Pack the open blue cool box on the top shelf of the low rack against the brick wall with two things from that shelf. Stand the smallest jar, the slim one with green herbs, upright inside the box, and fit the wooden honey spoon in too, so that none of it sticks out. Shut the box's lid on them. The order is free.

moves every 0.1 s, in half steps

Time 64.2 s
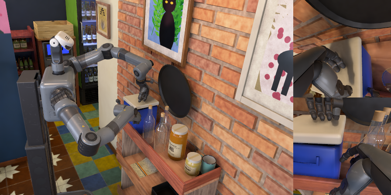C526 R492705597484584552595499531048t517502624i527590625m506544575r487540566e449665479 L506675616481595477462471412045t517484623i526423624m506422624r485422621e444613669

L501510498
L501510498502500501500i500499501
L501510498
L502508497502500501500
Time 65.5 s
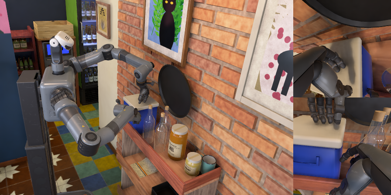C526 R492705597484584552595499531048t517502624i528590625m506544575r487540566e449665479 L507677616480596479463473411045t517484623i526423625m506422624r485422621e445614667

R481500482 L498466496t500508500i501491499m500492500r499492500
R477498472 L493452496t500513500i501486500m500487500r499487500
R478498466 L490450494t500512500i501489500
R484494460 L479458488m500493500
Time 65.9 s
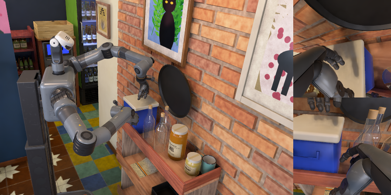C526 R488705592484584552595499531048t517502624i528590625m506544575r487540566e444661474 L505668615479596479464473411068t517495624i528410625m506411624r484411621e444611666

R491492456 L469466482
R497492457 L460468477r500499500
R497492461 L457466475
R498494468 L459468476e486470496
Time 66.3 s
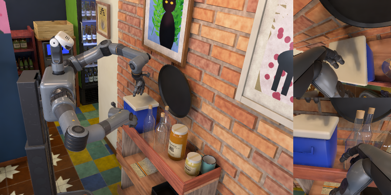C526 R487703583484584552595499531048t517502624i528590625m506544575r487540566e437650469 L497661610479596479464473411073t517498623i528409625m506409624r483409621e442607667

R497496477 L463474481e483464493
R498498487 L471480486e487474495
L479484488
hold
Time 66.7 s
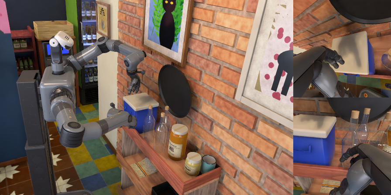C526 R486703579484584552595499531048t517502624i528590625m506544575r487540566e435645467 L491656607479596479463473411073t517498623i528409625m506409624r483409621e439601666

L498498499
hold
hold
hold
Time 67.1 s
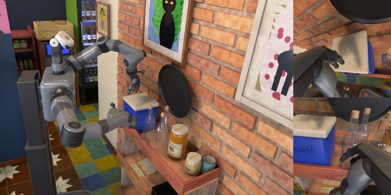C526 R486703579484584552595499531048t517502624i528590625m506544575r487540566e435645467 L490656607479596479464473411073t517498623i528409625m506409624r483409621e439601666

hold
hold
hold
hold
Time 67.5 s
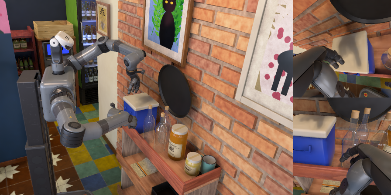C526 R486703579484584552595499531048t517502624i528590625m506544575r487540566e435645467 L490656607479596479464473411073t517498623i528409625m506409624r483409621e439601666

hold
hold
hold
hold
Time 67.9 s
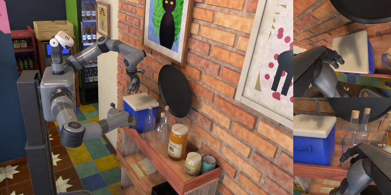C526 R486703579484584552595499531048t517502624i528590625m506544575r487540566e435645467 L490656607479596479464473411073t517498623i528409625m506409624r483409621e439601666

done
